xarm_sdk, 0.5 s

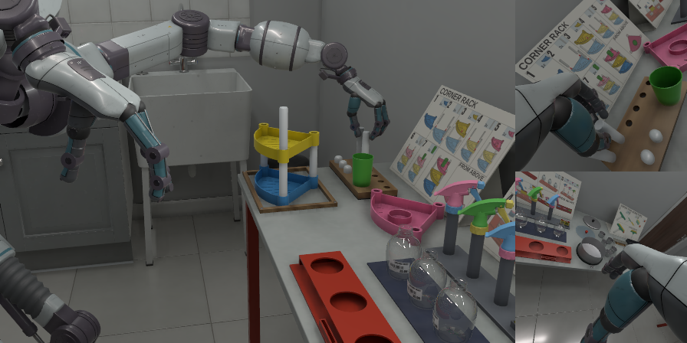R 614 -323 358, 0 0 -100, 100 0 0, 119, tips 21 -14 152, 30 130 154, 6 130 155. L 785 748 130, 0 1 -100, -100 10 0, 26, tips 22 -36 153, 34 -81 154, 9 -82 155. Base. Camera 1031 -910 624, -32 88 -35, 94 34 -1
right.set_servo_cartesian([614.4, -322.5, 358.3, 179.8, 0.0, 90.0])
right.set_gripper_position(850)
right.move_thumb(21.3, -13.6, 151.9)
right.move_index(29.9, 129.6, 153.6)
right.move_middle(5.7, 130.3, 154.5)
left.set_servo_cartesian([785.0, 747.7, 130.0, -180.0, 0.5, -95.6])
left.set_gripper_position(184)
left.move_thumb(21.6, -35.7, 152.6)
left.move_index(33.7, -81.5, 154.4)
left.move_middle(8.8, -82.3, 154.6)
base.move(0.0, 0.0, 0.0)

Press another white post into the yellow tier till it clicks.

right.set_servo_cartesian([614.0, -322.4, 358.2, 179.8, 0.0, 90.0])
right.move_thumb(21.2, -13.5, 151.9)
left.set_servo_cartesian([785.1, 747.6, 122.0, -179.9, 0.4, -95.6])
left.set_gripper_position(147)
left.move_thumb(21.5, -38.7, 153.0)
left.move_index(33.7, -76.7, 154.5)
left.move_middle(8.8, -76.2, 154.8)
base.move(-0.2, 0.0, 0.0)
